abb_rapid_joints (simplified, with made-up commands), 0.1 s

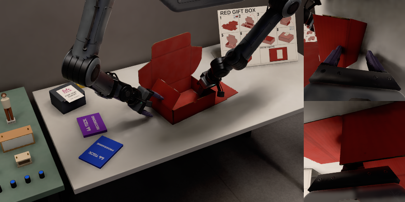R joints 15 39 -99 83 24 -36 68, 262 -187 20, 47 12 -87, -24 97 0, 7. L joints -21 29 -34 85 -31 -3 77, 183 76 70, 19 -73 -66, -17 64 -75, 75. Torso joints 688. Base. Camera -1036 553 1045, 76 -29 -59, -36 -93 -1
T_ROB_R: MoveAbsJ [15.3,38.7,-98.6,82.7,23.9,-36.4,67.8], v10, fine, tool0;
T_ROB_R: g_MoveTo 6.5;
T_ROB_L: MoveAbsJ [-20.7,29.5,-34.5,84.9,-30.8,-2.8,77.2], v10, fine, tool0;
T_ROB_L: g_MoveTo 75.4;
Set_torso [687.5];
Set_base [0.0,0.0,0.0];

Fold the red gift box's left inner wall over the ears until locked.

T_ROB_R: MoveAbsJ [15.0,37.8,-98.7,80.6,24.0,-34.7,68.2], v100, fine, tool0;
T_ROB_R: g_MoveTo 4.0;
T_ROB_L: MoveAbsJ [-21.4,29.3,-34.4,88.2,-30.3,-6.2,78.4], v150, fine, tool0;
T_ROB_L: g_MoveTo 66.0;
Set_torso [686.5];
Set_base [0.0,0.1,0.0];
